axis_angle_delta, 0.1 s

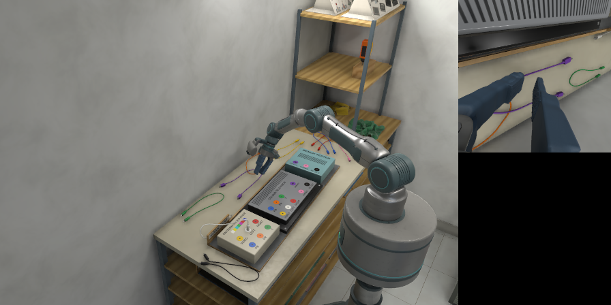R 626 -396 73, 29 41 -87, 63 60 49, 21. Base. Camera 259 1272 1325, 25 -80 -55, -96 -29 -2

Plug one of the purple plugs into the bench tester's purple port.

position: 0.6 1.7 0.3; rotation: -0.27 -0.19 0.94 15.4
base: 0.0 0.0 0.0
